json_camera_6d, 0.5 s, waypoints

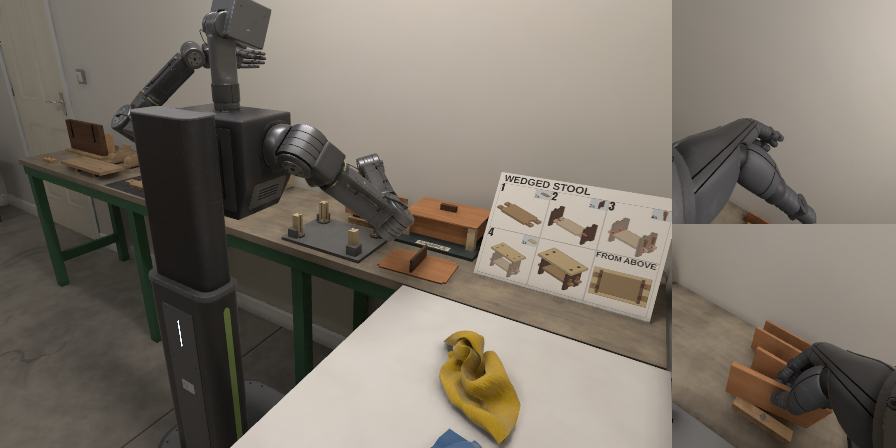R 97 -81 1561, -27 80 53, 53 -34 78, 3, tips 13 31 105, 19 46 105, 4 47 106, -8 34 55, -18 32 50. L -255 -547 1437, 98 16 -14, -19 37 -91, 81, tips 13 10 103, 18 -89 104, 3 -89 105, -11 -90 102, -24 -88 86. Base. Camera 617, 0 -92 -39
{"right": {"position": [0.097, -0.081, 1.561], "rotation": [-0.805, -0.493, 0.330, 0.527, -0.338, 0.780], "gripper": 0.003, "thumb": [0.013, 0.031, 0.105], "index": [0.019, 0.046, 0.105], "middle": [0.004, 0.047, 0.106], "ring": [-0.008, 0.034, 0.055], "little": [-0.018, 0.032, 0.050]}, "left": {"position": [-0.255, -0.547, 1.437], "rotation": [0.091, -0.915, -0.394, -0.189, 0.373, -0.909], "gripper": 0.081, "thumb": [0.013, 0.010, 0.103], "index": [0.018, -0.089, 0.104], "middle": [0.003, -0.089, 0.105], "ring": [-0.011, -0.090, 0.102], "little": [-0.024, -0.088, 0.086]}, "base": [0.000, 0.000, 0.000]}

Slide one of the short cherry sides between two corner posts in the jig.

{"right": {"position": [0.097, -0.111, 1.475], "rotation": [-0.941, -0.285, -0.185, -0.062, -0.392, 0.918], "gripper": 0.000, "thumb": [0.013, 0.041, 0.101], "index": [0.018, 0.039, 0.103], "middle": [0.003, 0.044, 0.104], "ring": [-0.008, 0.034, 0.055], "little": [-0.018, 0.033, 0.050]}, "left": {"position": [-0.255, -0.547, 1.436], "rotation": [0.091, -0.914, -0.395, -0.189, 0.374, -0.908], "gripper": 0.081, "thumb": [0.013, 0.010, 0.103], "index": [0.018, -0.089, 0.104], "middle": [0.003, -0.089, 0.105], "ring": [-0.011, -0.090, 0.102], "little": [-0.024, -0.088, 0.086]}, "base": [0.000, 0.000, 0.000]}
